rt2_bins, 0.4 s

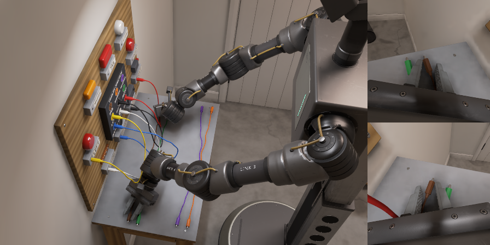R 637 -269 875, 39 -66 -64, -87 -50 -1, 28. L 632 274 875, 35 68 -64, 89 -46 0, 28. Base. Camera 329 861 2198, 11 -62 -78, -98 -20 1

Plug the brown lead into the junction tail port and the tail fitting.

0 128 129 128 128 127 128 221 128 128 128 129 129 128 221 128 128 128
